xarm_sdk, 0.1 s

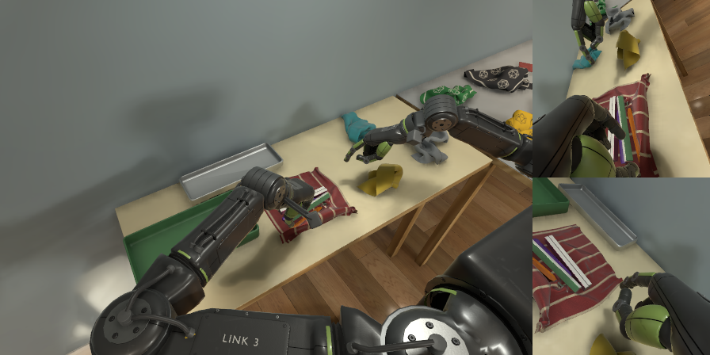R 449 -151 888, -7 15 -99, 92 40 -1, 0, tips 33 78 95, 29 110 121, 5 40 64, -10 38 59, -22 37 55. L 409 114 889, 3 0 -100, -34 94 -1, 19, tips 15 -23 124, 15 -71 125, 6 -43 74, -10 -40 66, -21 -39 60. Base. Camera 53 390 1515, 59 -32 -74, -50 -87 -2
right.set_servo_cartesian([448.9, -151.1, 888.5, -179.6, -9.6, 113.2])
right.set_gripper_position(0)
right.move_thumb(32.7, 77.7, 94.7)
right.move_index(28.7, 110.0, 121.2)
right.move_middle(5.4, 40.0, 64.1)
right.move_ring(-10.0, 37.5, 58.5)
right.move_little(-22.2, 37.0, 54.6)
left.set_servo_cartesian([409.3, 114.2, 889.3, -179.4, 1.7, -160.3])
left.set_gripper_position(164)
left.move_thumb(14.9, -23.3, 124.2)
left.move_index(15.4, -70.6, 125.2)
left.move_middle(6.3, -43.1, 73.8)
left.move_ring(-9.9, -40.5, 66.0)
left.move_little(-21.2, -38.9, 59.6)
base.move(0.0, 0.0, 0.0)

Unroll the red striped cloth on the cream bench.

right.set_servo_cartesian([446.9, -142.8, 886.0, -179.7, -9.9, 114.4])
right.move_thumb(32.7, 77.6, 94.7)
right.move_index(28.8, 110.3, 121.2)
right.move_middle(5.3, 40.0, 64.0)
right.move_ring(-10.2, 37.5, 59.1)
right.move_little(-22.1, 37.4, 54.6)
left.set_servo_cartesian([413.3, 138.6, 890.4, -180.1, 0.7, -161.3])
left.set_gripper_position(163)
left.move_thumb(15.0, -23.7, 124.5)
left.move_index(15.4, -71.0, 125.3)
left.move_middle(6.3, -43.3, 74.0)
left.move_little(-21.0, -38.8, 59.6)
base.move(0.0, 0.1, 0.0)
